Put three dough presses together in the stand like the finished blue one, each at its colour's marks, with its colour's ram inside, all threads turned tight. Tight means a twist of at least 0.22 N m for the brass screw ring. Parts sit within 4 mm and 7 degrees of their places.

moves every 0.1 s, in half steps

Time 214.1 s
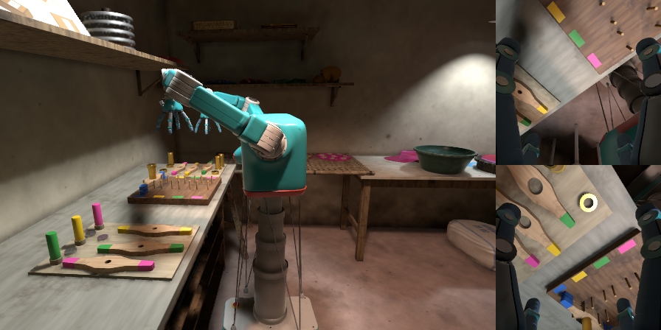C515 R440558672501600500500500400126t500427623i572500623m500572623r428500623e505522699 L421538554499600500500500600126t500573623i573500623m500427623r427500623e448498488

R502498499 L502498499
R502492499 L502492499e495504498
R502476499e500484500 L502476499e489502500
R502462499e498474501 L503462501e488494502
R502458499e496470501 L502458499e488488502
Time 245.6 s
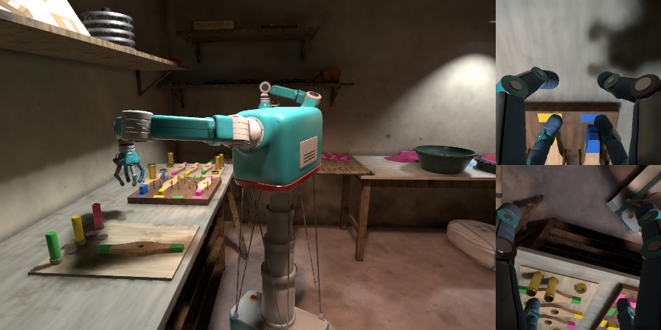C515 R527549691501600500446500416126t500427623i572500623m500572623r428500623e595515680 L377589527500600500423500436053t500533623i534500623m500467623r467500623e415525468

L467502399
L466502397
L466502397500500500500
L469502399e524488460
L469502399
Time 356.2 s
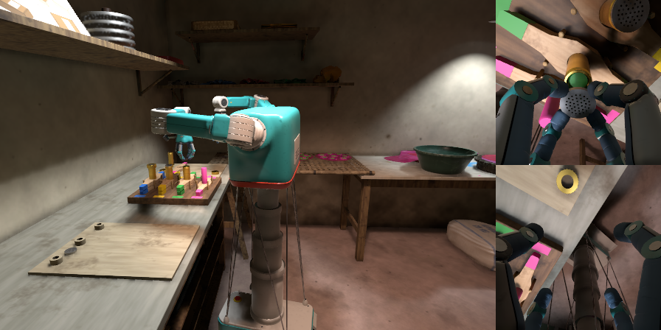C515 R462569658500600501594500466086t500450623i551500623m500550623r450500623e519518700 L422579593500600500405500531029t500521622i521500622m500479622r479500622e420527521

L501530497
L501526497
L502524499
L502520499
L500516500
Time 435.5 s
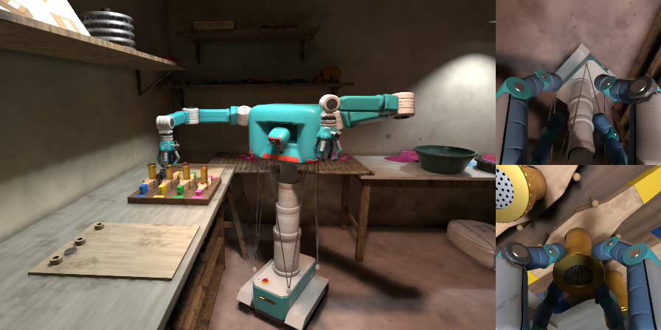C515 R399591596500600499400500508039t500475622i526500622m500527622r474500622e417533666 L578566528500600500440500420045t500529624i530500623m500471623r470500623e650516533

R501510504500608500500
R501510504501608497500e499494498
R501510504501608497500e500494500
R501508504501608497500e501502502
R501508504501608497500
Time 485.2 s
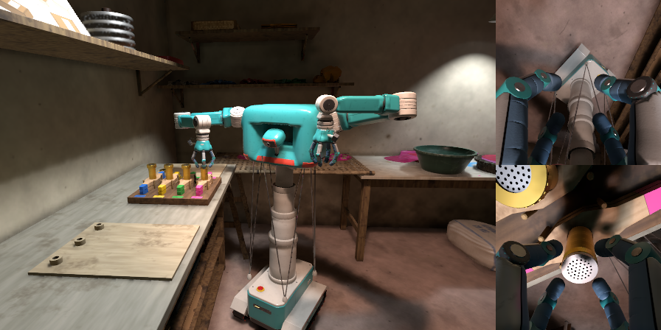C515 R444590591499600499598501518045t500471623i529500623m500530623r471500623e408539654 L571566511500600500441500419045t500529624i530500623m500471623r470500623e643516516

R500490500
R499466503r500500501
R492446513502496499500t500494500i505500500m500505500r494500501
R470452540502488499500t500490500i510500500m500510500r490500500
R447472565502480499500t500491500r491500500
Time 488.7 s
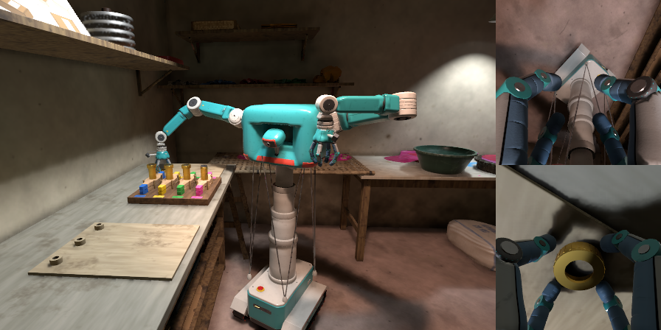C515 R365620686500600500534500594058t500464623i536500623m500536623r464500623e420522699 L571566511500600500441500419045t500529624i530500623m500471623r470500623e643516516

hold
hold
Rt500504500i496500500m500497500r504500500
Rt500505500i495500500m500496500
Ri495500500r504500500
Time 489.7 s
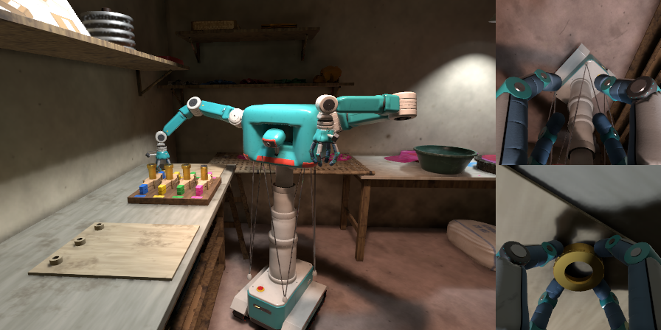C515 R365620686500600500534500594043t500472623i529500623m500529623r471500623e420522699 L571566511500600500441500419045t500529624i530500623m500471623r470500623e643516516

Rt500513495i481500492m500482493r518500493
Rt500514494i479500491m500480492r520500492
Rt500515494i478500490m500479491r521500491
Rt500516493i476500489m500477490r523500490
R500494500
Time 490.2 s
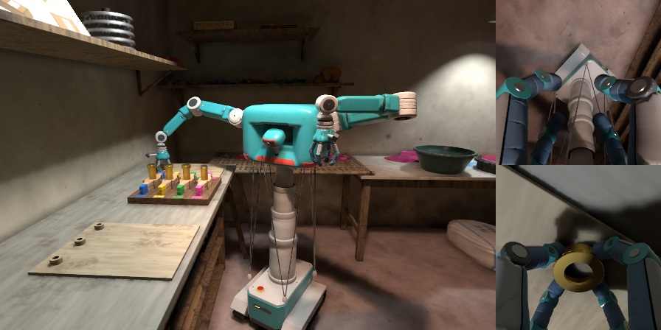C515 R365621686500600500534500594038t500474622i526500622m500526622r474500622e420522699 L571566511500600500441500419045t500529624i530500623m500471623r470500623e643516516

R500474500
R504450494500498500500
R522432478500492500500m500478490
R538428457500486500500
R554442441500480500500
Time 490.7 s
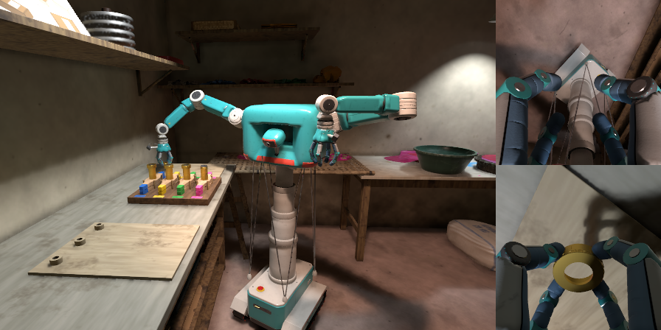C515 R371606679500600500526500596038t500474622i526500622m500526622r474500622e425512701 L571566511500600500441500419045t500529624i530500623m500471623r470500623e643516516

R560462430500476500500
R563470425500476500500e515478507
R565472424500476500500
R565472424500476500500
R565474426499476498500
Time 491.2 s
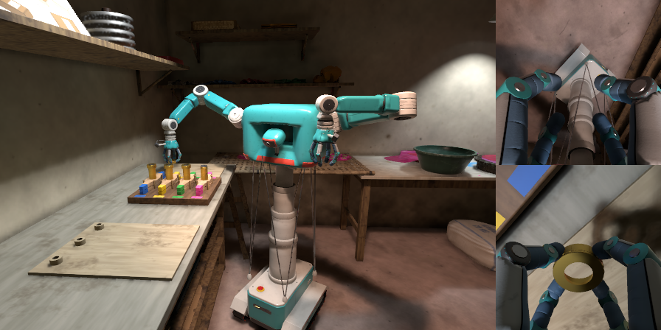C515 R388599658500600500503500600038t500474622i526500622m500526622r474500622e429504702 L571566511500600500441500419045t500529624i530500623m500471623r470500623e643515516

R563472425499476498500
R563472425500476500500
R565472424500476500500
R565472424500476500500
R565472424500476500500
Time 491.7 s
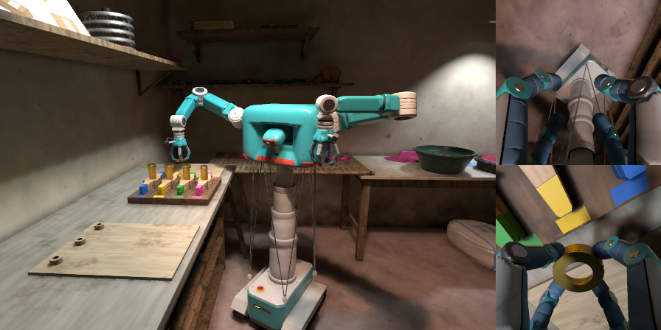C515 R406592637499600500480500598038t500474622i526500622m500526622r474500622e426507700 L571566511500600500441500419045t500529624i530500623m500471623r470500623e643515516

R565472426499476498500
R565472424499476498500
R565472424500476500500
R565472424500476500500
R563472425500476500500
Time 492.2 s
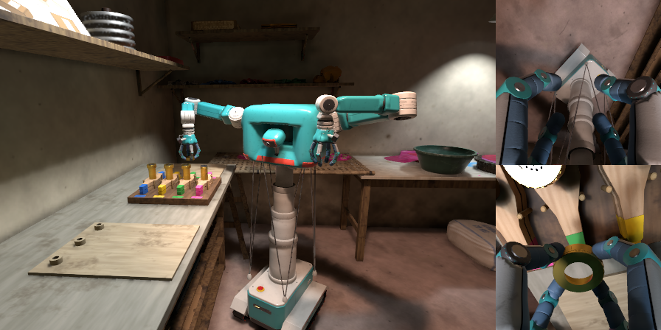C515 R424585616500600500458500591038t500474622i526500622m500526622r474500622e416521689 L571566511500600500441500419045t500529624i530500623m500471623r470500623e643515517

R563472425500476500500e461548414
R563472425500476500500
R565472426500476500500
R562474430500478500500
R552478442500482500500
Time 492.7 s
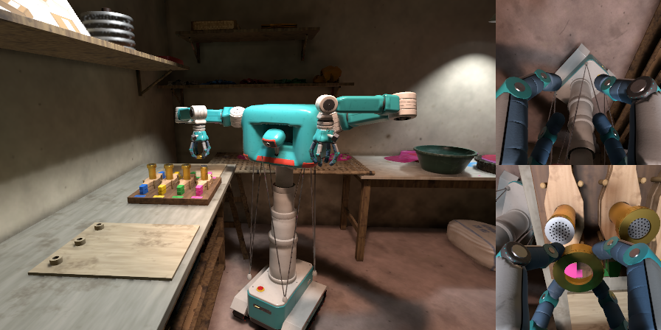C515 R441578596500600500439500579038t500474622i526500622m500526622r474500622e408532662 L571566511500600500441500419045t500529624i530500623m500471623r470500623e643516517

R538482457499486498500
R520488478499492498500
hold
hold
hold
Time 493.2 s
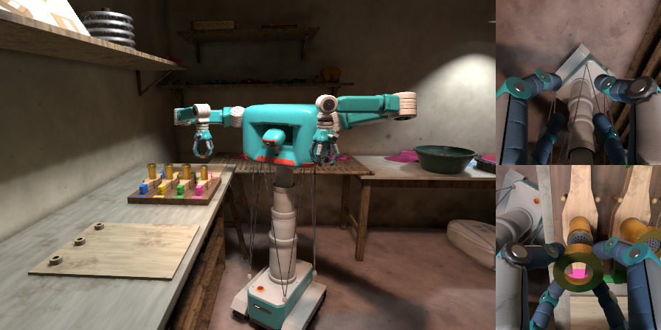C515 R445576591500600500435500576038t500474622i526500622m500526622r474500622e408534652 L571566511500600500441500419045t500529624i530500623m500471623r470500623e643516517

R500514500
R498528501499500503500
R498530501
R498526501
R500522500i477499490r522499490
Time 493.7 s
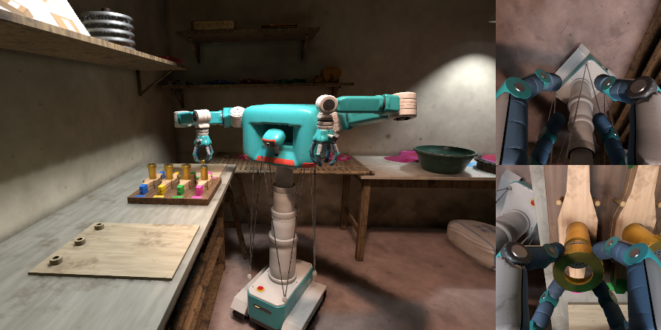C515 R444584591499600500435500576038t500474622i526500622m500526622r474500622e408537653 L571566511500600500441500419045t500529624i530500623m500471623r470500623e643516517

R501520502
R501518502
R503516501
R503514501
R500512500
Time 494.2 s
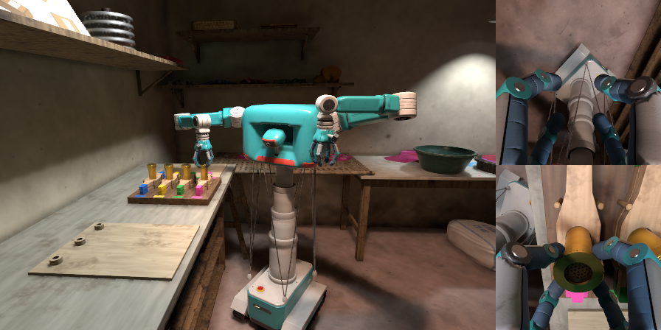C515 R444589591499600500435500576038t500474622i526500622m500526622r474500622e408540653 L571566511500600500441500419045t500529624i530500623m500471623r470500623e643516517

R500506500
hold
hold
R501506502500516500500
R501510504500536500500
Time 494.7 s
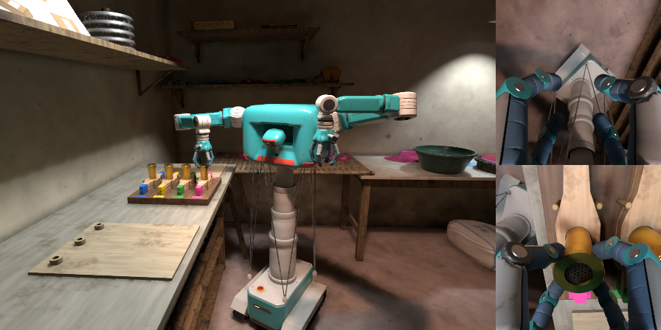C515 R444590591499600499442500581038t500474622i526500622m500526622r474500622e408540653 L571566511500600500441500419045t500529624i530500623m500471623r470500623e643516517

R501510504500566500500
R501510502499592498500i476499489r522499490
R501510504499604498500
R501510504501606497500
R501510502501606497500
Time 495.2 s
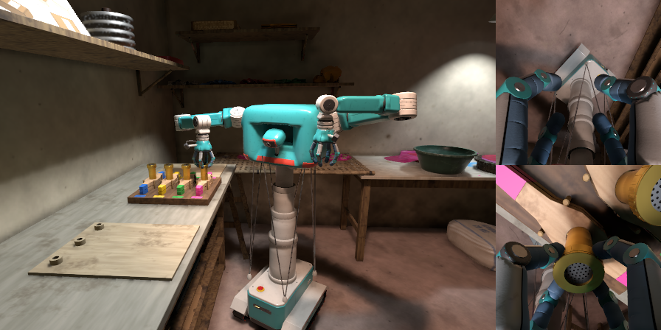C515 R444590591500600499525501597038t500474622i526500622m500526621r474500621e408542654 L571566511500600500441500419045t500529624i530500623m500471623r470500623e643516517

R501510504502608499500
R501510504500608500500t500516493i476499489r523499489
R501510504499606498500
R501510504501606497500
R501510504501608497500e500502500
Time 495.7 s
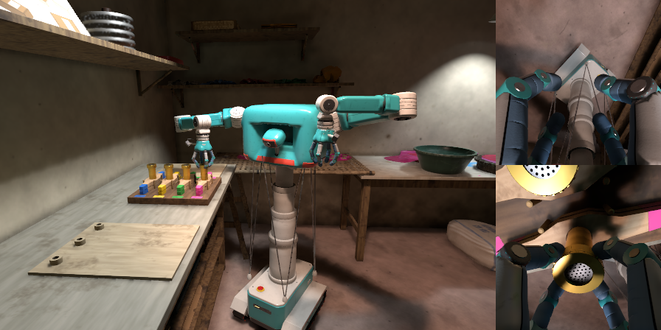C515 R444590591499600499595501531038t500474622i526500622m500526621r474500621e408543654 L571566511500600500441500419045t500529624i530500623m500471623r470500623e643516517

R501510504501608497500
R501510504499606498500
R501510504499606498500
R501510504501600497500t500513495i481499492m501482493r518499492
R501510504501570497500t500504498i493500498m500494498r507500498
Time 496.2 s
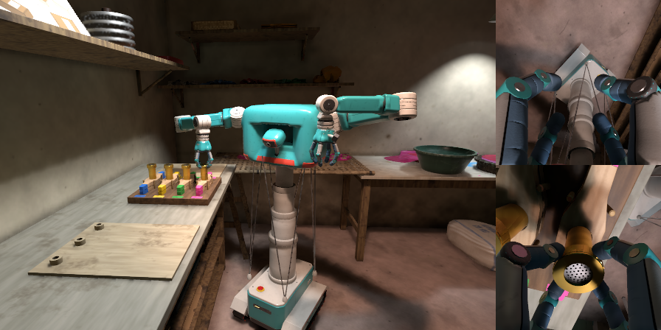C515 R444590591499600499581500441038t500474622i526500622m500526622r474500622e408543653 L571566511500600500441500419045t500529624i530500623m500471623r470500623e643516517

R501510504501536497500t500499500i501500500m500501500r499500500
R501510504500514500500t500498500i502500500m500502500r498500500
R501508504500504500500t500497500i503500500m500503500r498500500
Rt500496500i504500500m500503500r497500500
Rt500495501i506500501m500505501r495500501
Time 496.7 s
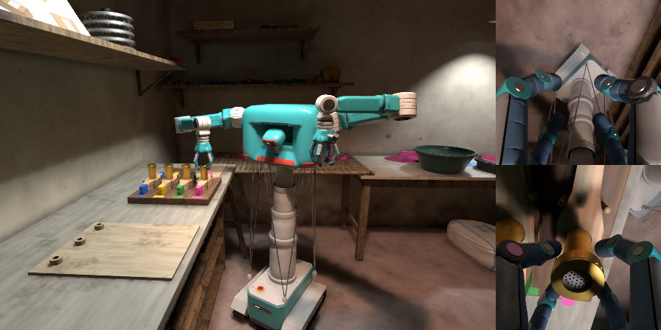C515 R444591591500600500574500433047t500469622i530500622m500530622r470500622e409544654 L571566511500600500441500419045t500529624i530500623m500471623r470500623e643516517

Rt500496501r494500501
R500496500500486500500t500497501i504500501m500504501r496500501
R500496500500464500500
R502498499500436500500t500498500
R503498501501412502500t500499500
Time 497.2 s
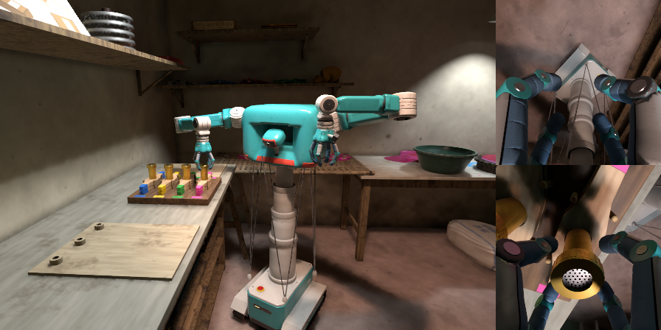C515 R444591591500600500593500464056t500465623i535500623m500535623r465500623e409544654 L571566511500600500441500419045t500529624i530500623m500471623r470500623e643516517

R501496502501398502500
R501496502501394502500
R501496502500394500500
R500496500500394500500
R500496500501396502500
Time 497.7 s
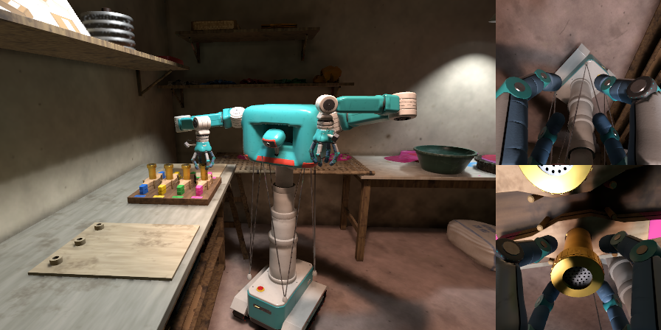C515 R444591591500600499581501559056t500465623i535500623m500535623r465500623e408543654 L571566511500600500441500419045t500529624i530500623m500471623r470500623e643516517

R503498501501394502500
R503496501501392502500
R501496502501392502500
R501496502501394502500
R500496500500394500500e500490500
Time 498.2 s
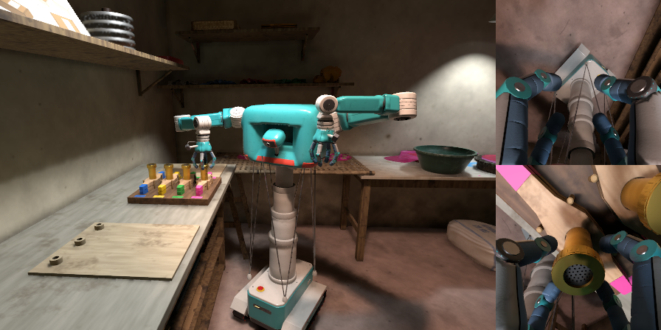C515 R444591591499600499493500600056t500465623i535500623m500535623r465500623e408542654 L571566511500600500441500419045t500529624i530500623m500471623r470500623e643516517

R500496500502394499500
R501496502501394502500
R501496502501394502500
R501496502500394500500
R500498500500394500500
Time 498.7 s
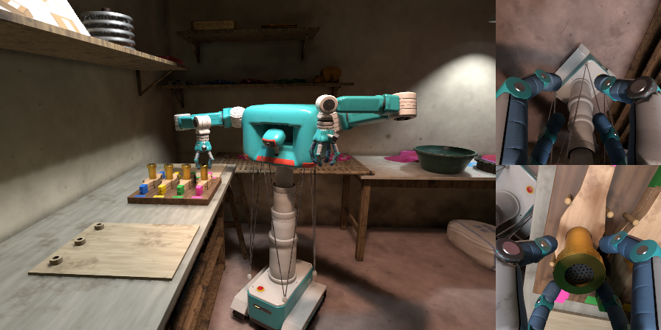C515 R444590591500600500412500547056t500465623i535500623m500535623r465500623e408541654 L571566511500600500441500419045t500529624i530500623m500471623r470500623e643516517

R500496500501394502500
R501496502501394502500
R501496502500394500500
R501496502500394500500
R500496500501394502500
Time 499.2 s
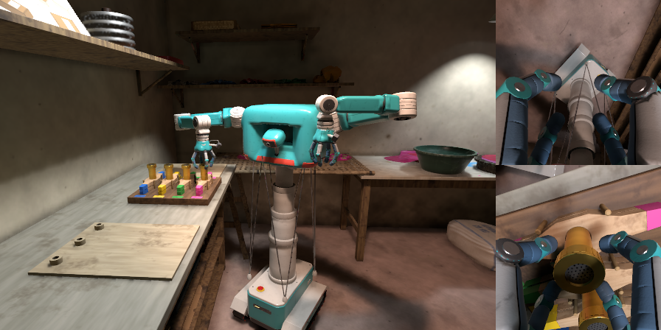C515 R444590591500600499413499450056t500465623i535500623m500535623r465500623e408540654 L571566511500600500441500419045t500529624i530500623m500471623r470500623e643516517

R502496499501394502500e499492498
R503496501503394501500i499500500r501500500
R501496502503394501500t500509500i495500500m500491500r505500500
R501498502500394500500t500510500
R501496502500394500500t500505500i495500500m500495500r505500500
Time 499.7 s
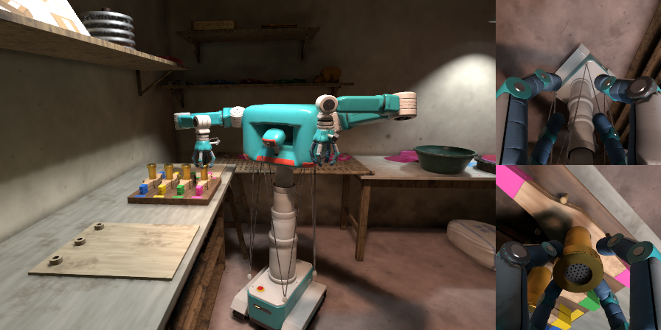C515 R444590591500600500495500400042t500472623i531500623m500529623r469500623e408539654 L571566511500600500441500419045t500529624i530500623m500471623r470500623e643516517

R501496502501394502500t500503500i495500500m500496500r505500500
R500496500501422502500t500499500i495500500m500499500r505500500
R500498500500466500500t500505498i494500498m500493498r506500498
R501504502500502500500t500513495i483500493m500482493r516500493
R501510502500524500500t500520491i475500487m500474487r524500488
